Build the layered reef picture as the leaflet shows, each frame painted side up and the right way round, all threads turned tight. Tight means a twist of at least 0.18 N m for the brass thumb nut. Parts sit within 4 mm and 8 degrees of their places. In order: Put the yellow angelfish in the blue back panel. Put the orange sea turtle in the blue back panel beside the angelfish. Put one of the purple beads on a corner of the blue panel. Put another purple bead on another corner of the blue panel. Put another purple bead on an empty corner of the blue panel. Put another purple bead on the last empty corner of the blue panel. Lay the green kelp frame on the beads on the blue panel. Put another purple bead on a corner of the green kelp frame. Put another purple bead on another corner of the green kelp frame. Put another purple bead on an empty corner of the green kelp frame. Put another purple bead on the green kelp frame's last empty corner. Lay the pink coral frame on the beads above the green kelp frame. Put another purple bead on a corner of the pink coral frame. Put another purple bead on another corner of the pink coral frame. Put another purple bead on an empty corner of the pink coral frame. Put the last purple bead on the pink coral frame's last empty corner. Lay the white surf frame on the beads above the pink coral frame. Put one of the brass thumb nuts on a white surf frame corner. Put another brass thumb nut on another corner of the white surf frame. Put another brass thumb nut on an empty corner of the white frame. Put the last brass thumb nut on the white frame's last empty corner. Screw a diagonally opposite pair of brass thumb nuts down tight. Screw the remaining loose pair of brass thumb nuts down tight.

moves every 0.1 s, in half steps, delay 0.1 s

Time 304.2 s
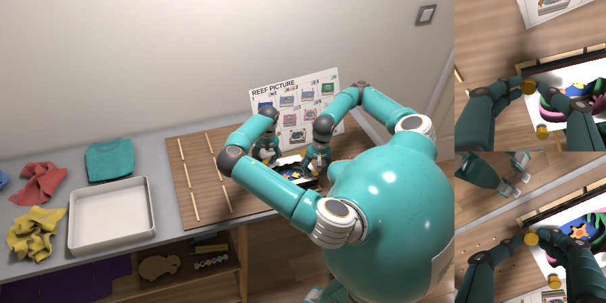C544 R570767491500600500401500510025t500479645i512519646m488522647e617718547 L523768505500600500600500500023t500520645i512480646m488479646e491697439

L501498502t500502501
R500498500500500500500i500501501 L501498502500500500500i500499501
hold
R501500502500502500500t500505500i500496501m500494500 L500500500500502500500t500495500i500505500m500505500
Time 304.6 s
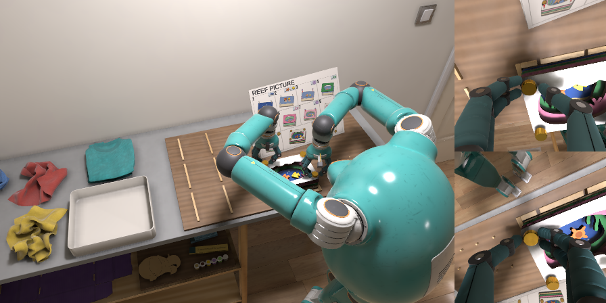C544 R570766490500600500400500510026t500478646i512520646m488522647e617718547 L523768506500600500600500500026t500522645i512479647m488479646e491697440

R502502501500504500500i500495500 L502500499500506500500
R502500501500506500500t500505500i500494500m500494500 L502502501500508500500t500495500i500505500
R502500501500508500500t500500499i500499500m500494500 L502500501500508500500i500505500m500499500
R502500501500520500500t500502499i500497499m500498499 L502500499500520500500t500499500i500501500m500501500
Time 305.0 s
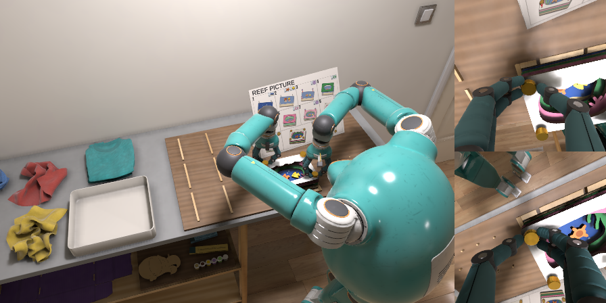C544 R570766491500600500401500513019t500482646i512518648m488517647e618718547 L523768506500600500600500496019t500518646i512483647m488481647e492697440

R502502499500542500500t500512496i500490496m500492497 L502500499500540500500t500490496i500507497m500509497
R502502499499556498500t500521491i500482493m500485493 L501502498500556500500t500483492i500513494m500516494
R501500498501560498500t500526487i500478491m500479491 L501500498500560500500t500482491i500514494m500516494
R499500498502562499500i500478491 L501500498500562500500t500480491i500514494m500518493
